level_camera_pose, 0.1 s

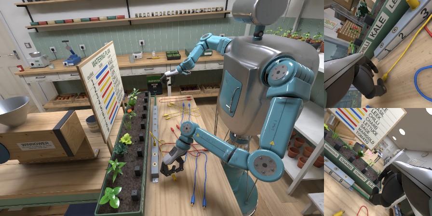R -2 476 1050, -36 93 -1, -93 -36 -3, 12, tips 17 28 106, 18 66 108, 6 44 74. L 12 627 421, 12 95 -30, 94 -1 35, 10, tips 17 -29 106, 17 -65 108, 6 -43 74. Base. Camera 652, -4 54 84, 100 7 0
R500619512464593499407464497012t500500500i500500500m500500500 L503657355512595470594499535010t500500500i500500500m500500500 B500500500

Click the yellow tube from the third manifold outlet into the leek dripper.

Rt500499501 L503660355512594469594500535010
